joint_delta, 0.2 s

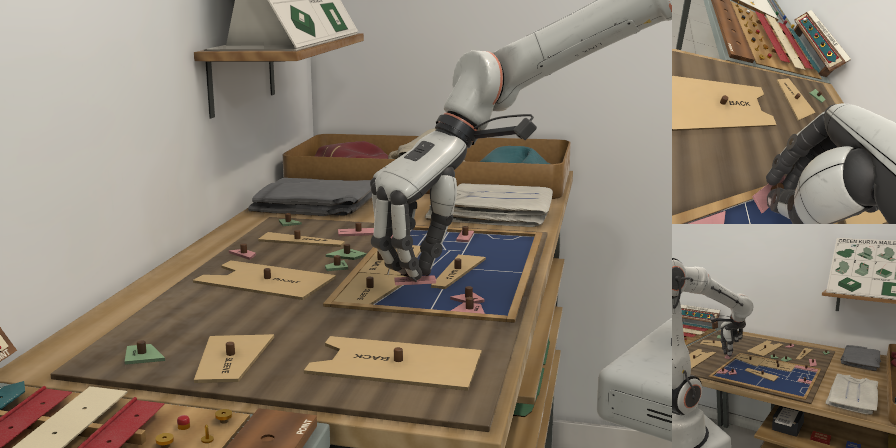R joints -20 -9 126 28 52 -89, 434 263 81, 1 1 -100, 35 94 1, 2, tips 22 55 176, 34 78 178, 9 79 178, -14 57 90, -30 56 81. Torso joints 347. Base. Camera -323 1276 503, 65 -71 -27, -75 -66 -3

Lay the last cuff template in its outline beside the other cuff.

R539469529480438616498t500502499i500499500m500499499r500500500l501500500 B500500500
